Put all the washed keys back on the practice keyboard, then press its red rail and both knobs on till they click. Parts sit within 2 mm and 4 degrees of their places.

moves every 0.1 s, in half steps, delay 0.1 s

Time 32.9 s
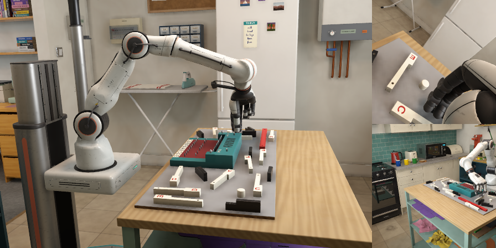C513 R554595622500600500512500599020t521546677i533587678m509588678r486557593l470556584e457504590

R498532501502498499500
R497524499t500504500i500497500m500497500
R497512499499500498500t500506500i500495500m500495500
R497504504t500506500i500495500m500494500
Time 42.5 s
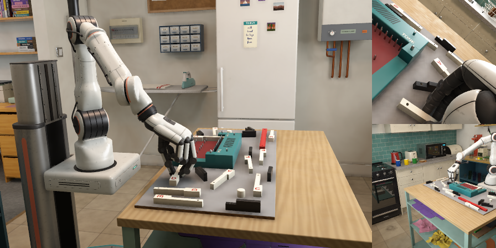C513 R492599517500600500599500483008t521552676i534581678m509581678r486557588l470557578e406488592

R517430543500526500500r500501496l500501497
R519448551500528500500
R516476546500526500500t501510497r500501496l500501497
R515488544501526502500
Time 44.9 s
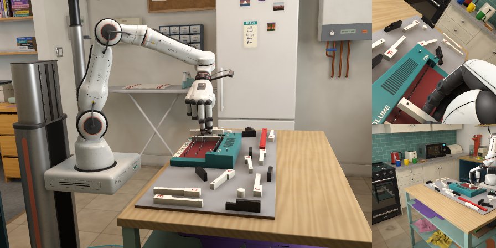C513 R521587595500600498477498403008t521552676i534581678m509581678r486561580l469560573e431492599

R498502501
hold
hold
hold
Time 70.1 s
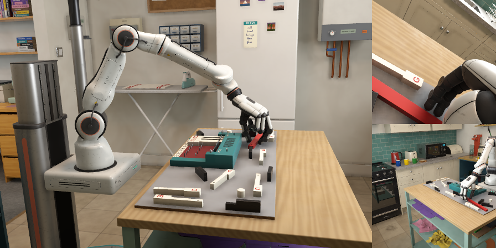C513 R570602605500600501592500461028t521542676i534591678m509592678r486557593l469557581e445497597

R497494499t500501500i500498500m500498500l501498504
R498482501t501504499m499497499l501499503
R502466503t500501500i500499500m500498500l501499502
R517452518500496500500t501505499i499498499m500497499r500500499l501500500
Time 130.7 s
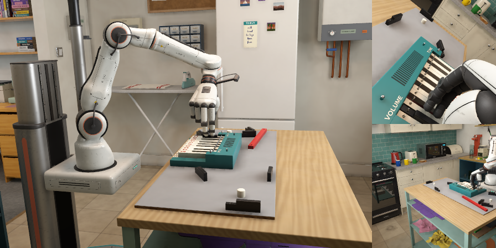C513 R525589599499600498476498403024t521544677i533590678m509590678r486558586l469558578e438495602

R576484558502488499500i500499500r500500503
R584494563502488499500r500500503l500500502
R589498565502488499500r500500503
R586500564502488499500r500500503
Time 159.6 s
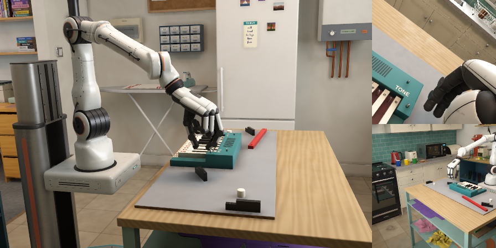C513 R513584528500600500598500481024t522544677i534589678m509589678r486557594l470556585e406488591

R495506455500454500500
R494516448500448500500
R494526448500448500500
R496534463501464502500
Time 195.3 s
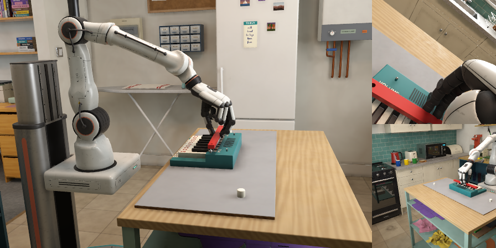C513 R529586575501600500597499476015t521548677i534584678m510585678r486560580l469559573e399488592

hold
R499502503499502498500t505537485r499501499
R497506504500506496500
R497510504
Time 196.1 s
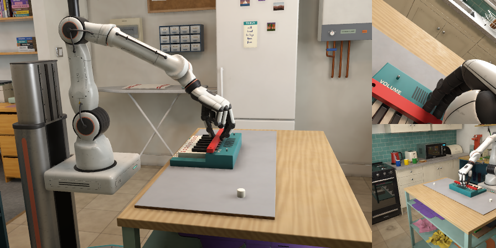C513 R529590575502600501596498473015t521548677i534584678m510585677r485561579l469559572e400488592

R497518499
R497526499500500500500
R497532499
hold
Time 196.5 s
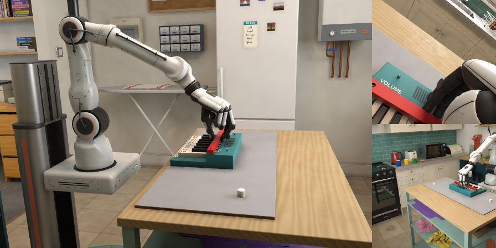C513 R529591575504600501596496473015t521547677i534583678m509584677r485561579l469559572e401488592

R497528499
R497516499
R497504499
R497496499
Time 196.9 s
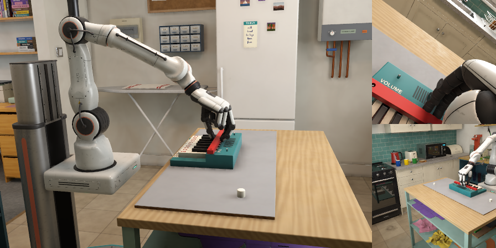C513 R529590575503600501596497473015t521548677i534584678m510585677r485561579l469559572e400488592

R497492499
R497490499
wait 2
R497494499
R497496499t503528490i497486495m499487494
R497498499t501510497i499495498m499495498
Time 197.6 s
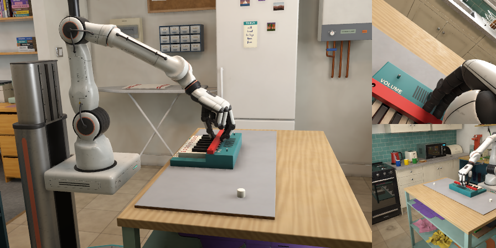C513 R529590575503600501596497473016t521547677i534584678m510585678r485561579l469559572e400488592

Rt500499500i500501500m500501500l500500501
R497500499t500499500i500501500m500501500l500500501
Rt500498500i500501500m500502500l501500500
Rt500498500i500502500m500502500l501500500
Rt500495500i500506500m500505500r500499502l501499501
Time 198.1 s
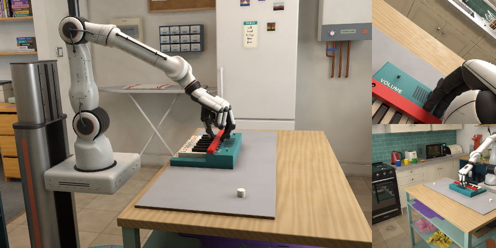C513 R529590575503600501596497473021t521545677i534587678m510588678r485561579l469559573e400488592

Ri499506500m500505500l500499502
R500498500t500497500i499504500m500503500r500497509l501496505
R501496502r500498506l501497508
R502484508r501496506
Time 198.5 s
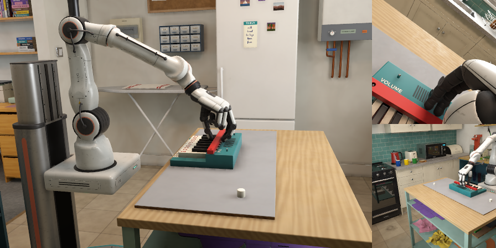C513 R529590575503600501596497473030t521541677i534593678m510593678r485558585l469556576e400488592

R505472520m499500500r501498505l501500505
R513468552
R523476586l501500503
R528488603499498503500r499501502
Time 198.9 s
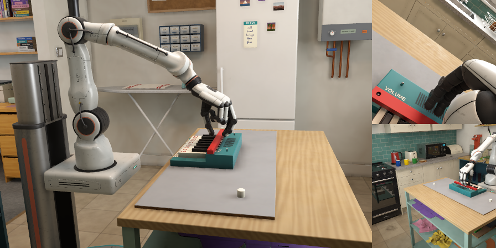C513 R531585584503600501596497473030t521541677i534593678m509593678r487556591l470556583e400488591

R530496611
R529500614501498502500r500501502
R529500614
R530500616503496501500
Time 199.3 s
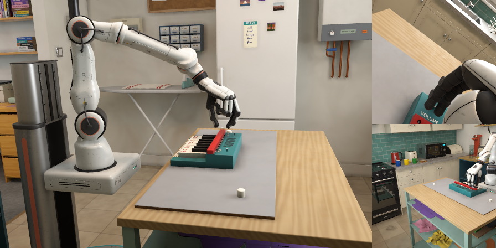C513 R538584608501600499596499474031t521541677i534593678m509593678r486557593l470556585e410488592

R529502612
R527506606503498501500
R525512598
R520526581503498501500
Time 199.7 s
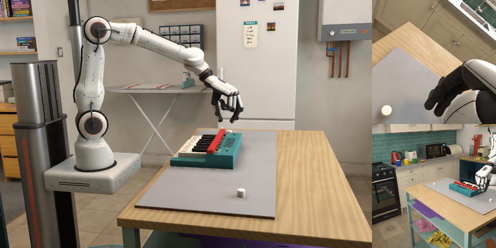C513 R545585633500600499597500475031t521541677i534593678m509593678r486557594l470555585e423490599

R514538561
R507540533502498499500
R503536510
R499520498
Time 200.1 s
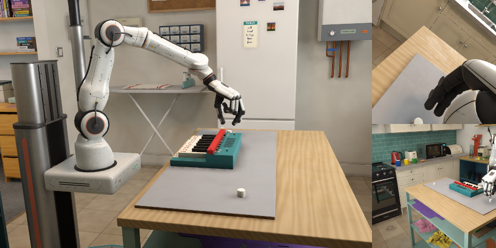C513 R548593645500600499597500476031t521541677i534593678m509593678r486557594l470555585e430492603

R498506497
hold
hold
R497498499
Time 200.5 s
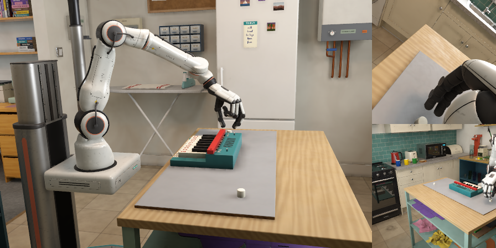C513 R548595644500600500597500476031t521541677i534593678m509593678r486557594l470555585e430492603

hold
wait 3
R497512499
R497526502
R497530502
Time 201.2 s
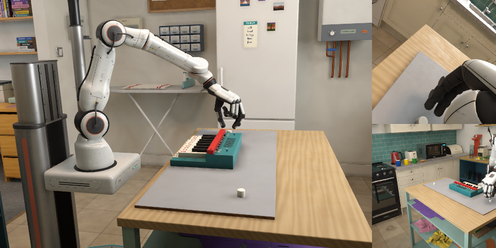C513 R547597645500600500597500476031t521541677i534593678m509593678r486557594l470555585e431492604

R498526501t500503500i500496500m500497500
R499516498t500506500i500494500m500495500
Ri500494500m500495500
Rt500505500i500493500m500495500
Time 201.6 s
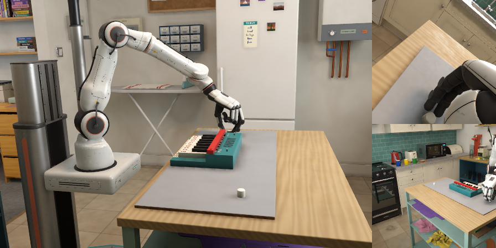C513 R548602645500600500597500476023t521544677i534588679m509589678r486557594l470555585e432493605

Rt500505500i500494500m500495500
Rt500505500i500493500m500495500
Rt500500499i500498500m500495500
Ri500499499m500498500
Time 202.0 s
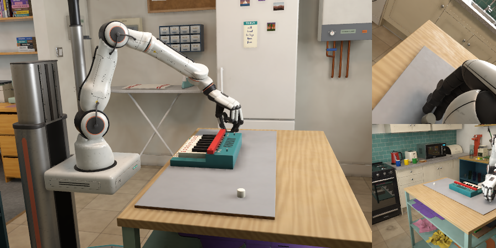C513 R548602645500600500597500476014t521548677i534583679m509584678r486557594l470555585e432493605

Rt501515496i498491497m500494497r499501498l500500498
Rt503529491i497485495m500490495r500500496l501500496
R499496498t503529490m500489494r500500496
R499482498i497485494r500500496l501501496
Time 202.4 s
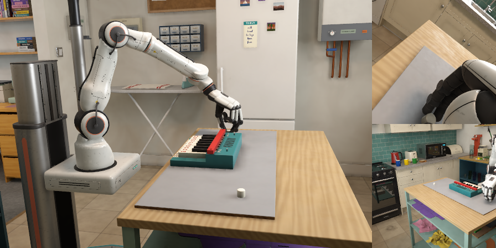C513 R547602645500600500597500476010t521550676i534581679m509582678r486557591l470556582e432493605

R498462497r500500496l501501496
R497436486t503526491r500500496
R499424469501498502500r500501496l500501497
R500430443501494502500t503527490i497484494m499487494r500501496l500501497
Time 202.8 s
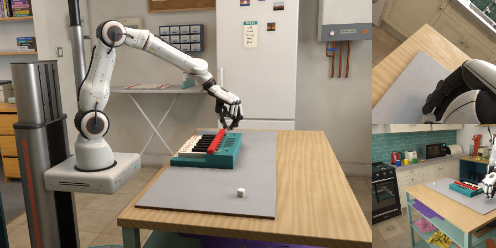C513 R547592643500600500597500476010t521550676i534581679m509582678r486557586l470557578e427491601

R498448419500492500500t504531488i496482493m499486493r499501496l500501497
R496468399500492500500t505535486i496481492m498484492r499501497l500501497
R496486390500492500500t505536485i495480492m498483492r499501497
R498496386500492500500r500502498l500501498
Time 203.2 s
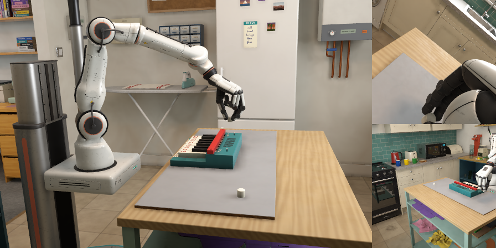C513 R547582625500600500598500482009t521551676i535581678m508581677r486558581l469558574e419489595

R498498389498492501500m500485493
R496502399497492499500
R497506412499494498500r499502499
R496510436500496500500
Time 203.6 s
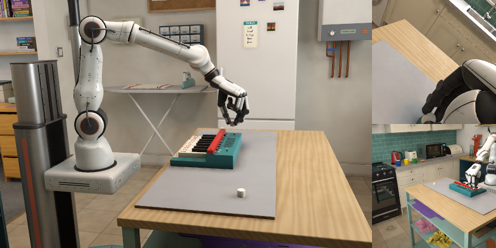C513 R547583602500600500599500489008t521551676i534581679m508581677r486560580l469559572e416489592

R497512463
R497510483497498499500
hold
Rt504529489i496482493m500488494r500501499l500501499
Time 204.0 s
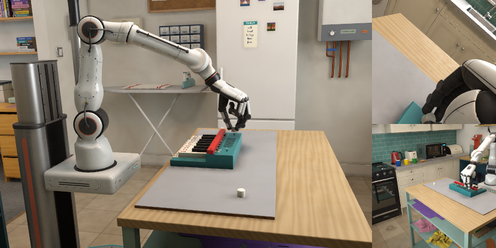C513 R547585594500600500600500491008t521551676i534581679m508581677r485561579l469559572e416489591

Rt503525491i496484494m500490495
hold
R499502503
R500504504501502497500
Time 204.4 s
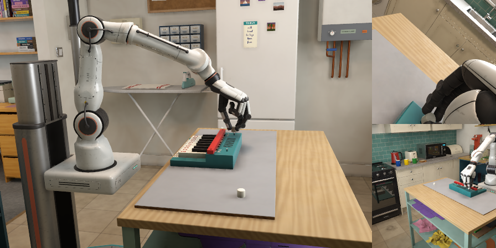C513 R547585595500600500600500491009t521551676i534582679m509581677r486561579l468560571e416489591

R499510503
R497512499
R499516498
R499516498
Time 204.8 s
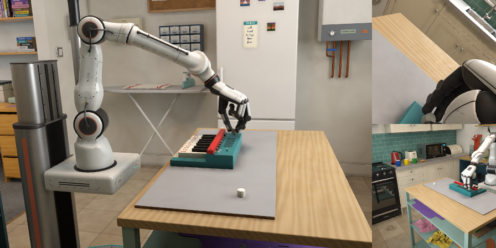C513 R547588595501600500599499490009t521551676i534582679m509581677r486561579l468560571e417489591

R497516499
R497518499t504528490i496483494l501499501
R497524499t504531488i496481493m499488494
R497530499t505534486i496480492m499486494
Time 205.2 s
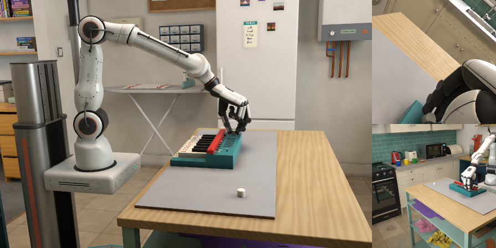C513 R547589595502600500599498490009t521550676i534581679m509581677r486561579l468560572e417489591

Rt504537485m499485493
R497526499
R497514499
R497502499
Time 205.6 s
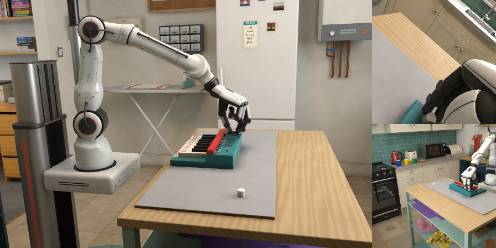C513 R547590595502600500599498490008t521551676i535580678m508580677r486561579l469559572e417489591

R499494498
R499490498
R499490498t504533486i495482493m500486493
Rt504534486
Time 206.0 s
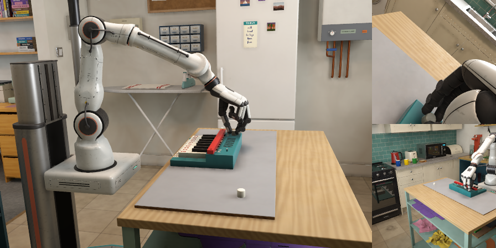C513 R547589595501600500599499490008t521551676i534581679m508581677r486561579l469559572e417489591

Rt505536485i495480492m500485492
R497490499
hold
R499494498
R499496498t503527489i497485494m500488494
R497496499t501510497i499495498m500496498
R497498499t500499500i500501500m500501500
Rt500499500i499502500m500501500
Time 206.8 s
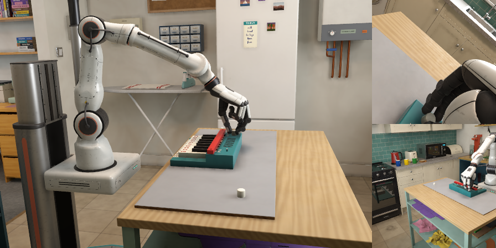C513 R547589595502600500599499490011t521550677i535582679m508582677r486561579l469559572e417489591

Rt500499500i499502500m500502500
Rt500499500i500502500m500502500
Rt500495500i500506500m500506500r500499502l500499502
Rt500495499i500507499m500508500
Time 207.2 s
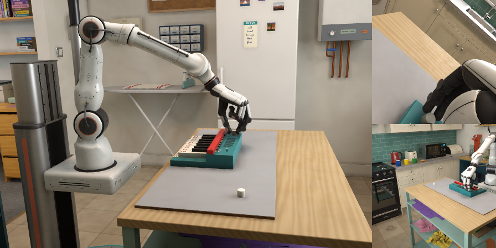C513 R547589595501600500599499490017t521547677i534586679m508585677r486561579l468559572e417489591

Rt500497500i499504499m500506500r500497508l501497507
R498496497m501502500r500498505l501499504
R498484488t501497500i500502500m501502500r500498509l501498508
R496470472500498500500i500502500r500499507l501499506
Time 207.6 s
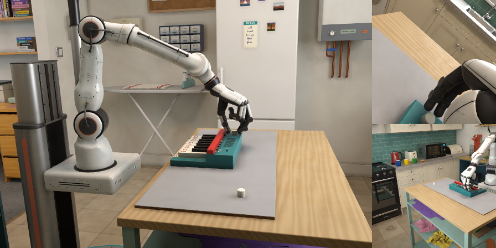C513 R547588594501600500600499490026t521543677i534590678m509591677r486558587l469557579e416489591

R494468439r500499507
R489476403501498502500t500499500r500500503l501500502
R489488382501496502500l501500501
R488496376500496500500
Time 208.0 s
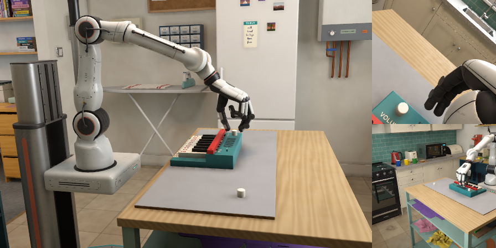C513 R545583576501600501600499493030t522541676i534592678m509592678r486557593l470556584e415488589

R487500374
R487500374498498501500
R487500374498496501500
R486500373498496501500
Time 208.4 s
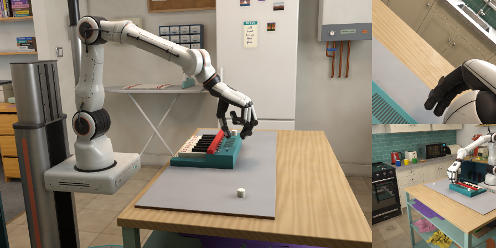C513 R543583548501600501600499495030t522541676i534592678m509592678r486557593l470555584e420489584

R486500377498496501500
R486500377
R487500374497498499500
R486500373497496499500
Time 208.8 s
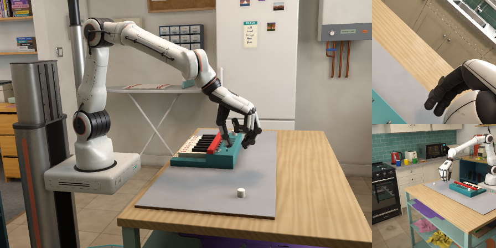C513 R541583520501600501600499498030t522541676i534592678m509592678r486557593l470555584e428492575

R485500375
R487500374498498501500
R488506381498498501500
R487514390498498501500
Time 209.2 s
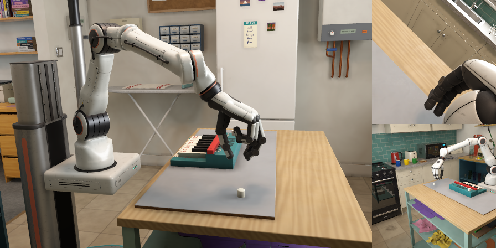C513 R538583493500600501600500501030t522541676i534592678m509592678r486557593l470555584e436499560

R491528414497498499500
R492542433
R495546466
R497538490
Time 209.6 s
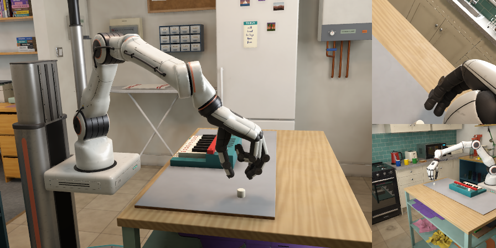C513 R537592478500600501600500502030t521541676i534592678m509592678r486557593l470555584e440506549

R498520501497500499500
R499506503
hold
hold
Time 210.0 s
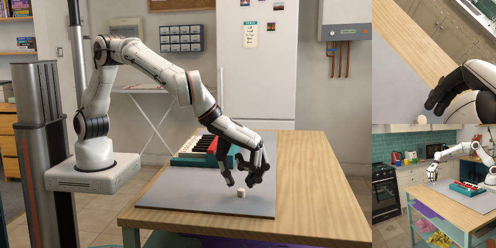C513 R537595478500600500600500502030t521541676i534592678m509592678r486557593l470555584e441507549

hold
hold
R499498503
hold
R499498503
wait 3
R498512505
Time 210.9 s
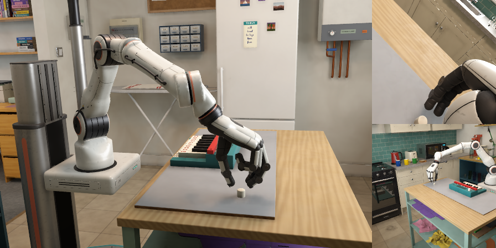C513 R537595478500600500600500502030t521541676i534592678m509592678r486557593l470555584e441506549

R498526508
R498530508
R498524505t500502500i500497500m500498500
R498514501500500500500t500504500i500495500m500496500
